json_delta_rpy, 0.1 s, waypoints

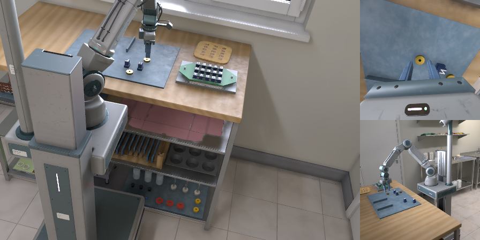R 541 -118 56, -1 0 -100, -96 -29 1, 37. Base. Camera -948 -419 971, 76 5 -65, 17 -98 11

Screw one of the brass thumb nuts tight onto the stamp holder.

{"arm": {"position": {"x": -0.1, "y": 0.3, "z": -30.5}}}
